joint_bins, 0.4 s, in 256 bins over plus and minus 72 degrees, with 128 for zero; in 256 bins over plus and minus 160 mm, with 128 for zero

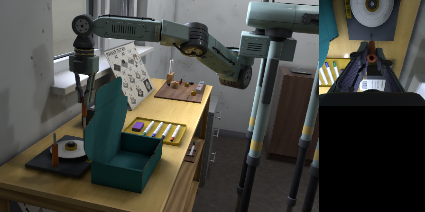R joints -68 118 109 56 -124 -91 -75, 716 415 176, 0 0 -100, 100 2 0, 16. Torso joints 618. Base. Camera 229 1382 521, 21 -92 -32, -97 -25 7

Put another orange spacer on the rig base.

123 117 119 136 141 132 121 15 127 128 128 128
